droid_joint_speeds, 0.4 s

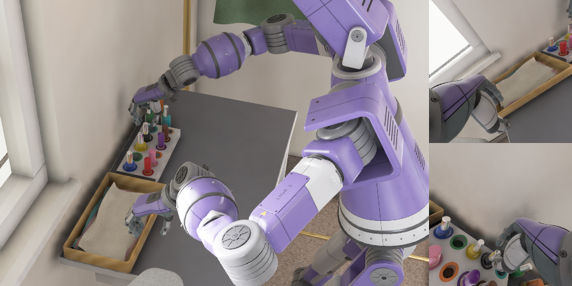R joints 80 43 -81 82 39 -50 55, 605 -212 90, 4 -1 -100, 100 0 4, 27, tips 15 26 124, 24 68 126, 7 68 126, -10 40 66. L joints 75 64 -84 123 29 -63 74, 441 215 118, 1 -1 -100, -100 0 -1, 42, tips 15 -18 124, 21 -75 125, 4 -75 125, -12 -76 122. Torso joints 495. Base. Camera 66 1254 1281, 17 -76 -63, -97 -25 4

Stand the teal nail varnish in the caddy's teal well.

[0.06, 0.14, 0.04, 0.13, 0.12, -0.07, -0.10, 0.72, 0.000, 0.000, 0.000, 0.000, 0.000, 0.000, 0.000, 0.000, 0.000, 0.000, 0.000, 0.000, 0.00, 0.00, 0.00, 0.00, 0.00, 0.00, 0.00, 0.56, 0.000, 0.000, 0.000, 0.000, 0.000, 0.000, 0.000, 0.000, 0.000, 0.000, 0.000, 0.000, 0.000, 0.000, 0.000, 0.000]
